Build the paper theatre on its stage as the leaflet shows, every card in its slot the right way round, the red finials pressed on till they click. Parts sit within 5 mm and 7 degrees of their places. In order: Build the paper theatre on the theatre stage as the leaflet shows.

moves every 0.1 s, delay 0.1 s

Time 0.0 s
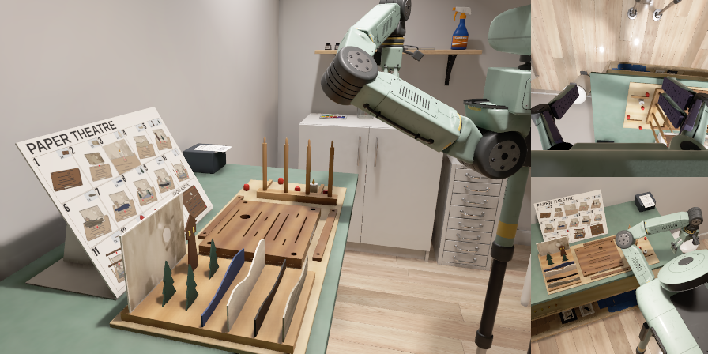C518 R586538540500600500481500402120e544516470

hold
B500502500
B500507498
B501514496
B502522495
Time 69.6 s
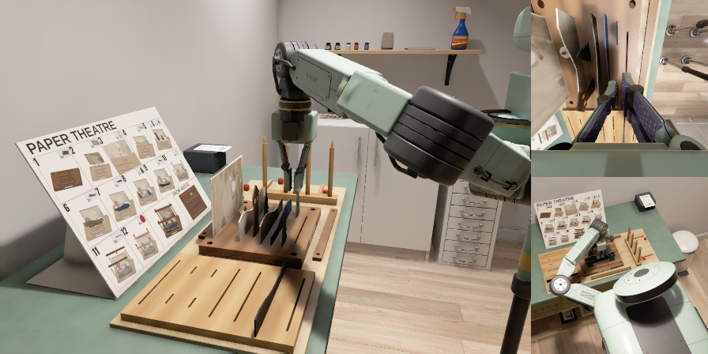C518 R513568443500600501596500473008e554528363

R487507446e533498474
R487509448e532496478
R488510447
R488511447
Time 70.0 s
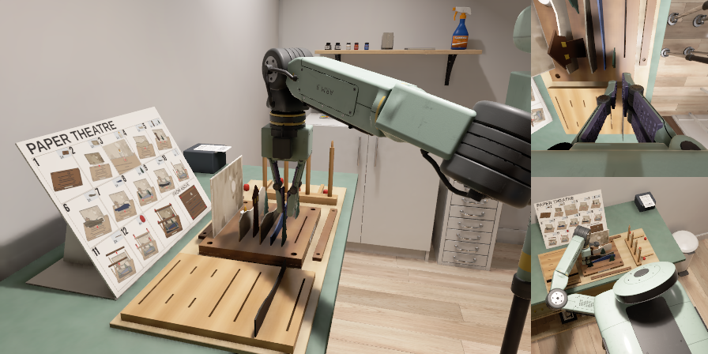C518 R508572421500600501596500473008e567530353

R488511447e525504485
R488511448e525497488
R488510448e522498490
R489512453
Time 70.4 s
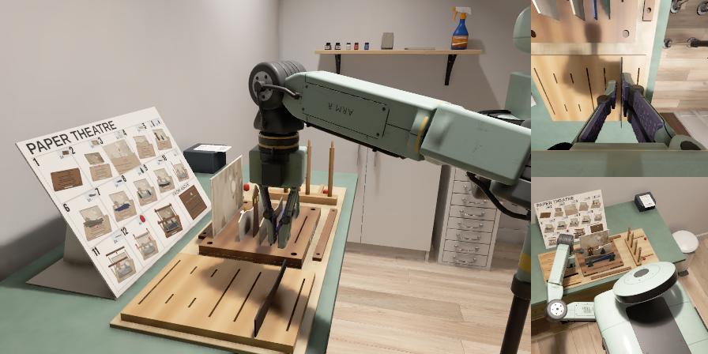C518 R504576399500600501596500473008e578531347

R492517464
R494523477
R497529490
R499529498
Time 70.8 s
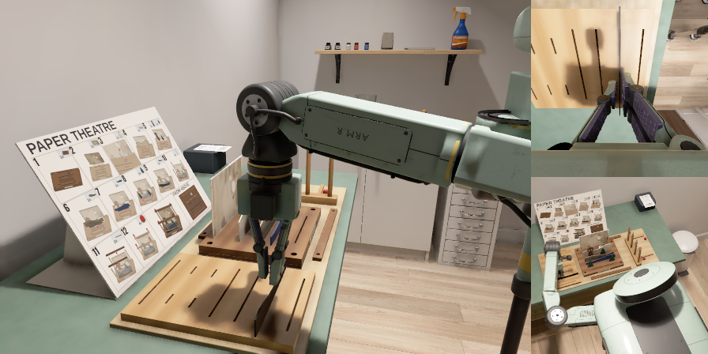C518 R501584386500600501596500473008e581537345

R500522500
R500512500
R500505500
hold
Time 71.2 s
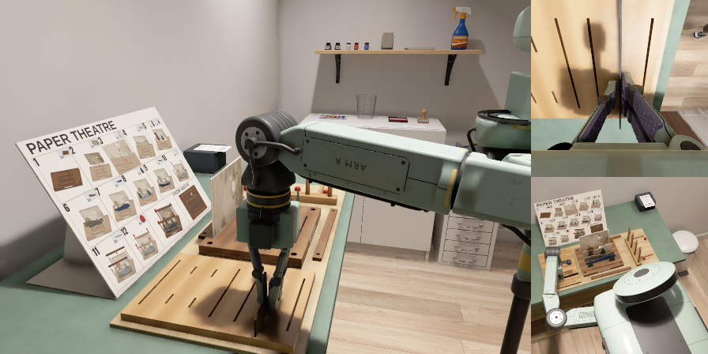C518 R501592385500600500596500473008e581540344

hold
R500500500500500500492
hold
hold
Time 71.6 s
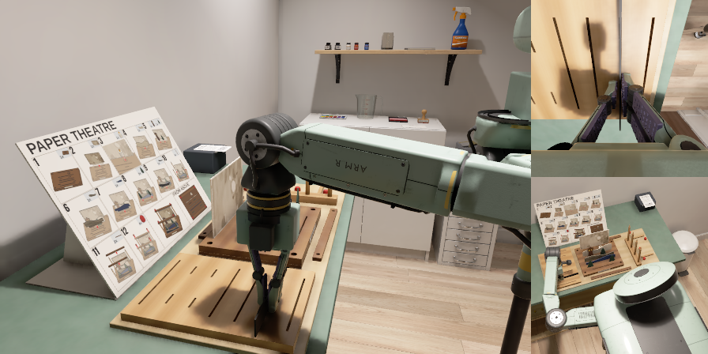C518 R501592385500600500596500473003e581540344

hold
hold
hold
R500498500
R500491500
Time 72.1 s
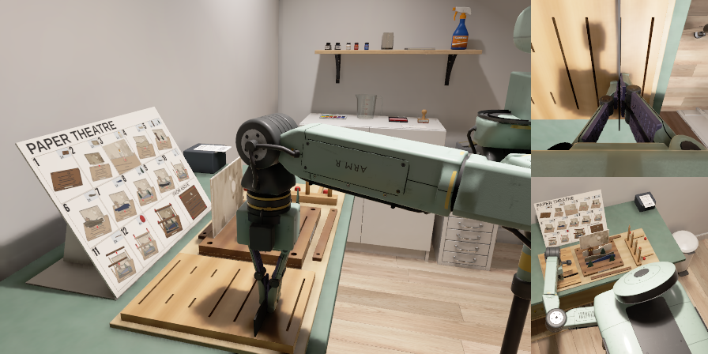C518 R501592385500600500596500473002e581539344

R500482501
R501474505
R503471510
R507476525
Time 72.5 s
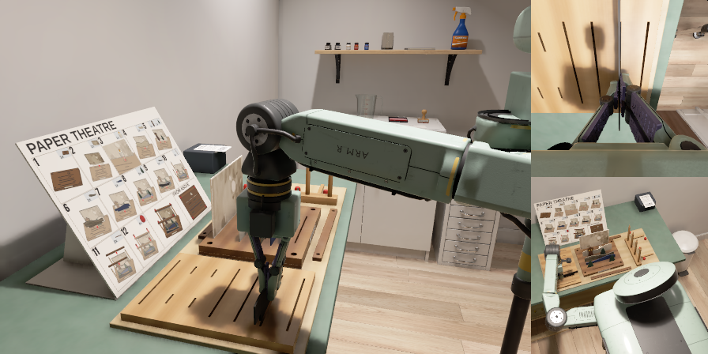C518 R501584387500600500596501473002e580535345

R512482539
R515488548
R516488552
R515489551
